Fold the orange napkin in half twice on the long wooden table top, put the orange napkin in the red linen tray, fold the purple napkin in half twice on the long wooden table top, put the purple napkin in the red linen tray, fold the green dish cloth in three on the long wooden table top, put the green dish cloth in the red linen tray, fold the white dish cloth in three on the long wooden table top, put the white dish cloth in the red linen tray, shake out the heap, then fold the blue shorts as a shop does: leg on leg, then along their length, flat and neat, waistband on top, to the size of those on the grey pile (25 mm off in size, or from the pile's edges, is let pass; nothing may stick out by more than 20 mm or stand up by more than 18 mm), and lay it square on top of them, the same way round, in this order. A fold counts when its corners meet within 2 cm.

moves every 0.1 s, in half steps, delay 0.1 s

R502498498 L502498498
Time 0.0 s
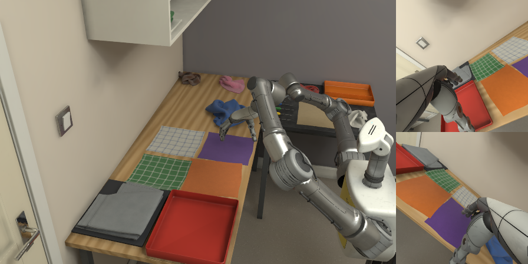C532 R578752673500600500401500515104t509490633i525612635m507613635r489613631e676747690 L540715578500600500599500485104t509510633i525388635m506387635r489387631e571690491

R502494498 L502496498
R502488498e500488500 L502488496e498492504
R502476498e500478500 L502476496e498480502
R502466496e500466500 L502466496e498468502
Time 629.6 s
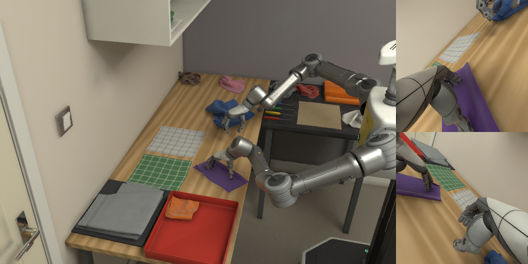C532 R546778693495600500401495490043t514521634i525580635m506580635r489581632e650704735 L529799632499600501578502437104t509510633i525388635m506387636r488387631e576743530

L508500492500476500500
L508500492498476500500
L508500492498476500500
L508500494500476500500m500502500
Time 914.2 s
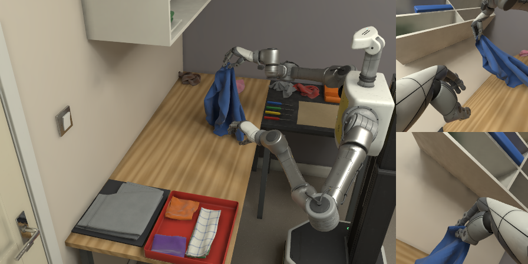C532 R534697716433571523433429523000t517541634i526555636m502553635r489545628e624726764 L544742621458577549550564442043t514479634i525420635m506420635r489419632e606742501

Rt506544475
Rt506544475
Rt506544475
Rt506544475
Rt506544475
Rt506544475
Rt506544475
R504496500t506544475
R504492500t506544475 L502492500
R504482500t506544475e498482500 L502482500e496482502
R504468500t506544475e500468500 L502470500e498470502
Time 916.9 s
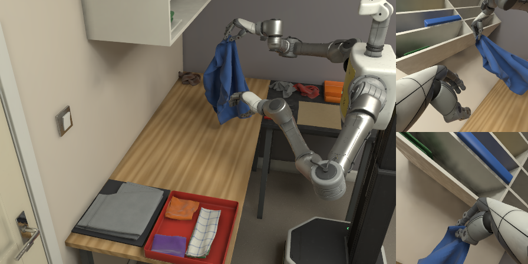C532 R534660716433571523433429523000t517541634i526555636m502553635r489544628e623689764 L544705621458577549550564442043t514479634i525420635m506420635r489419632e605705501

R504462500t506544475e500464498 L504462500e498464504
R502462500t506544475e500464498 L502464502e498466504
R502468500t506544475e502466500 L502470502e502470504
R504480500t506544475e502478500 L504480500e502480504
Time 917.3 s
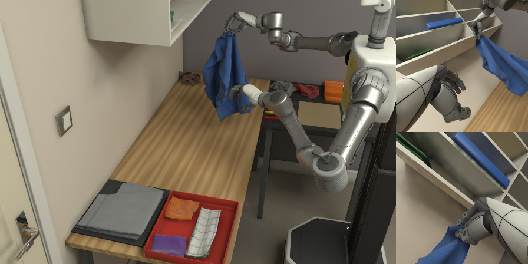C532 R534653716433571523433429523000t517541634i526555636m502553635r489544628e623682764 L544698621458577549550564442043t514479634i525420635m506420635r489419632e606698501

Rt506544475 Le500494502
Rt506544475
Rt506544475
Rt506544475
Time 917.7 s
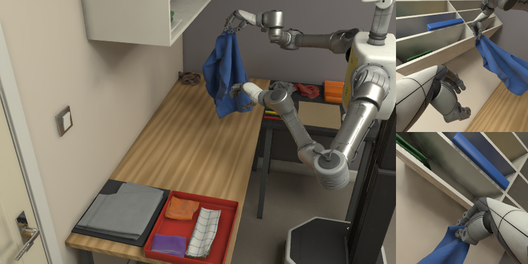C532 R534652716433571523433429523000t517541634i526555636m502553635r489544628e624681764 L544697621458577549550564442043t514479634i525420635m506420635r489419632e606697501

Rt506544475
Rt506544475
Rt506544475
R504496500502496500500t506544475 L502498500
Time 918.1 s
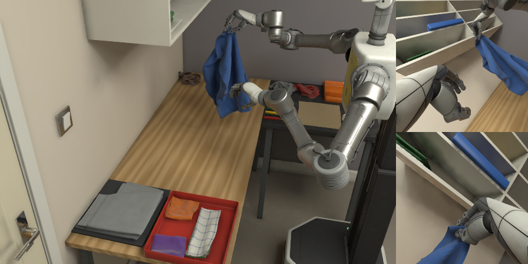C532 R534652716433571523433429523000t517541634i526555636m502553635r489544628e624681764 L544697621458577549550564442043t514479634i525420635m506420635r489419632e606697501

R504496498502492500500t506544475
R504496496500488500500t506544475
R506496496500486502500t506544475
R506496494500482502500t506544475
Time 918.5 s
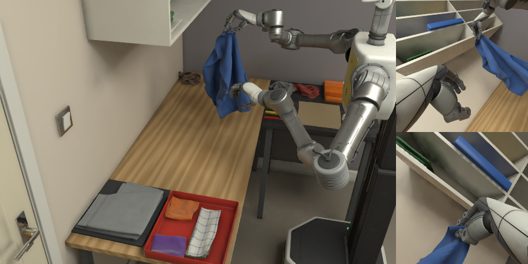C532 R534652715431570518432429518000t517541634i526555636m502553635r489544628e626681766 L544697621458577549550564442043t514479634i525420635m506420635r489419632e606697501

R506496494500480502500t506544475
R506498494498478502500t506544475
R506496494498478502500t506544475
R504496492500478502500t506544475
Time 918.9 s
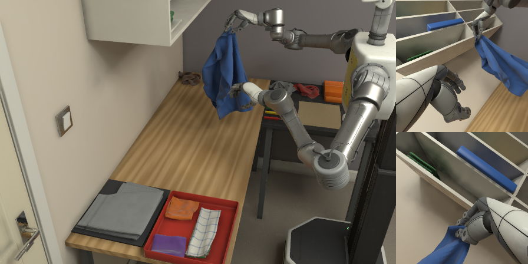C532 R535652713429570507431428508000t517541634i526555636m502553635r489544628e632683769 L544697621458577549550564442043t514479634i525420635m506420635r489419632e606697501

R504496492500478502500t506544475
R504498492500478502500t506544475
R506498492500478502500t506544475
R506496494500478502500t506544475e526494516
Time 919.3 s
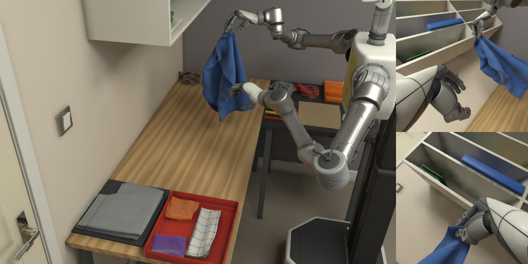C532 R535652711428569496431427497000t517541634i526555636m502553635r489544628e637683772 L544697621458577549550564442043t514479634i525420635m506420635r489419632e606697501

R504496494498478502500t506544475
R504496494498478502500t506544475
R504498492500478502500t506544475
R504498492500478502500t506544475
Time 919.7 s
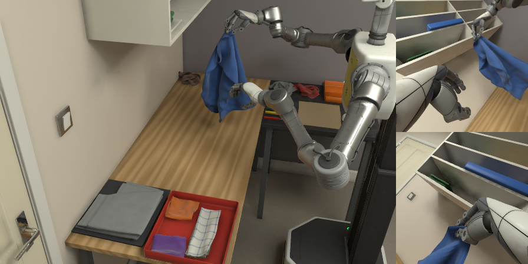C532 R535652709428568484433427486000t517541634i526556636m502553635r489544628e642681775 L544697621458577549550564442043t514479634i525420635m506420635r489419632e606697501

R504498492500478502500t506544475
R504496494498480502500t506544475
R504496494498480502500t506544475
R504496492500478502500t506544475
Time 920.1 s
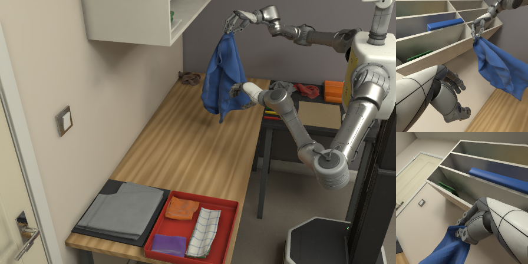C532 R535652707431567473437426477000t517541634i526556636m502553635r489544628e646679777 L544697621458577549550564442043t514479634i525420635m506420635r489419632e606697501

R504498490500478502500t506544475
R502498492500478502500t506544475
R502498492500478502500t506544475
R504496492500478502500t506544475
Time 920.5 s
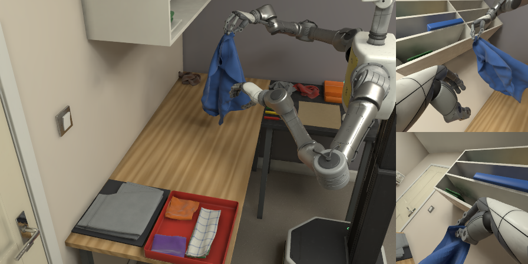C532 R535652705435566462443425467000t517541634i526556636m502553635r489544627e648672780 L544697621458577549550564442043t514479634i525420635m506420635r489419632e606697501

R504496492500478500500t506544475
R504496490500478500500t506543475
R502496492500480502500t506544475
R496496494500484502500t506544475e492470498
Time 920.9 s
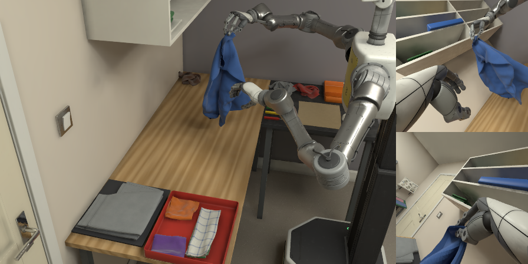C532 R535652702441565452449424459000t517541634i526556636m502553635r489544628e651658781 L544697621458577549550564442043t514479634i525420635m506420635r489419632e606697501

R502496494500484500500t506543475e476548490
R508498492500484500500t506543475e474562488
R508498496500486500500t506543475
Rt506543475
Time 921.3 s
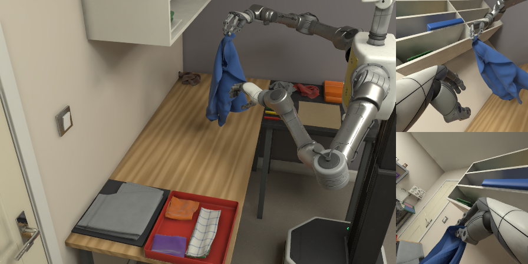C532 R535652701446565446454424454000t517542634i526556636m502553635r489544628e647666780 L543697621458577549550564442043t514479634i525420635m506420635r489419632e606697501

Rt506543475
Rt506543475
R504496498t506543475
Rt506543475
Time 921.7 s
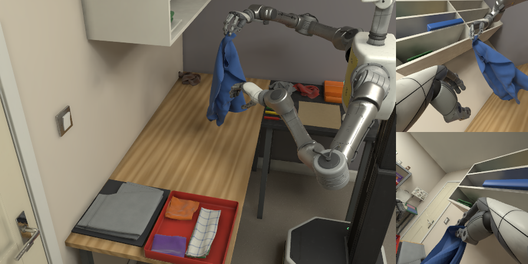C532 R536652701447565445455424454000t517542634i526556636m502553635r489544628e647666780 L544697621458577549550564442043t514479634i525420635m506420635r489419632e606697501

Rt506543475
Rt506543475
R504498498500500502500t506543475
Rt506543475
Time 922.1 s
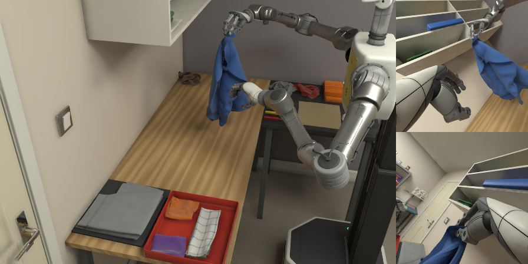C532 R535652701447565445455424454000t517542634i526556636m502553635r489544628e647666780 L544697621458577549550564442043t514479634i525420635m506420635r489419632e606697501

Rt506543475
Rt506543475
Rt506543475
Rt506543475
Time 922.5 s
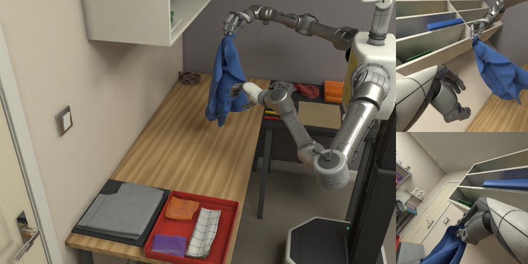C532 R535652701447564445455424454000t517542634i526556636m502553635r489544628e647666780 L544697621458577549550564442043t514479634i525420635m506420635r489419632e606697501

Rt506543475
Rt506543475
Rt506543475
Rt506543475
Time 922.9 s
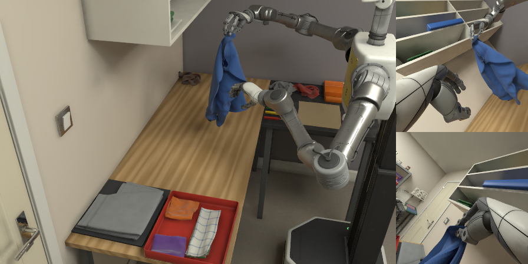C532 R535652701447564445455424454000t517542634i526556636m502553635r489544628e647666780 L544697621458577549550564442043t514479634i525420635m506420635r489419632e606697501

Rt506543475
Rt506543475
Rt506543475
Rt506543475
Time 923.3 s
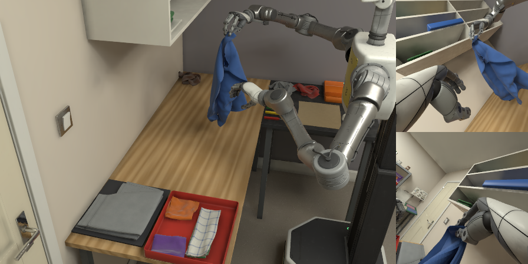C532 R535652701447564445455424454000t517542634i526556636m502553635r489544628e647666780 L544697621458577549550564442043t514479634i525420635m506420635r489419632e606697501

Rt506543475
Rt506543475
Rt506543475
Rt506543475
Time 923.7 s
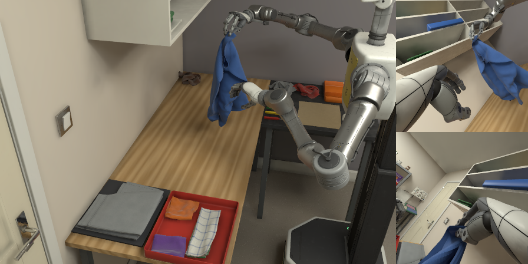C532 R535652701447564445455424454000t517542634i526556636m502553635r489544628e647666780 L544697621458577549550564442043t514479634i525420635m506420635r489419632e606697501

Rt506543475
Rt506543475
Rt506543475
Rt506543475
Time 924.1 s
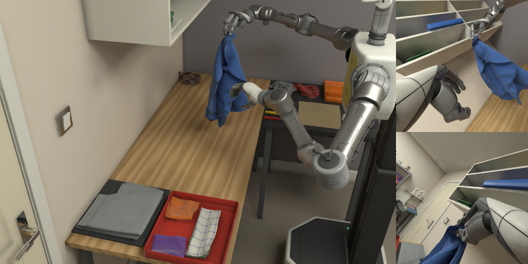C532 R535652701447564445455424454000t517542634i526556636m502553635r489544628e647666780 L544697621458577549550564442043t514479634i525420635m506420635r489419632e606697501

Rt506543475
Rt506543475
Rt506543475
Rt506543475
